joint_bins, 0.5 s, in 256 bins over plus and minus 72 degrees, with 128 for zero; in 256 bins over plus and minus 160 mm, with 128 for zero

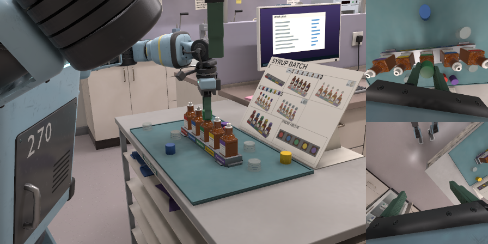R joints 125 18 -73 84 -69 115 -107, 425 -75 401, 0 0 -100, 0 100 0, 110. L joints 83 81 -69 107 -92 92 -146, 393 470 125, 0 -1 -100, -15 99 -1, 31. Torso joints 496. Base. Camera 424 -631 457, -10 95 -31, 100 9 -5

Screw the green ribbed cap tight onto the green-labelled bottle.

128 128 128 128 128 128 128 255 127 128 129 127 129 129 108 106 128 128 128 128
